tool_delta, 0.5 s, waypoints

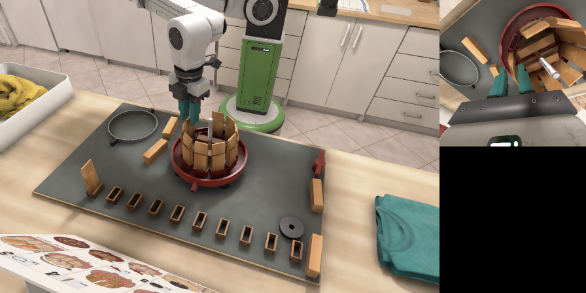R -60 462 599, -1 100 0, 82 1 -58, 24. Base. Camera 614, 3 69 72, 100 -5 0

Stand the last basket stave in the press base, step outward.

R430472435499500491500 B500500500
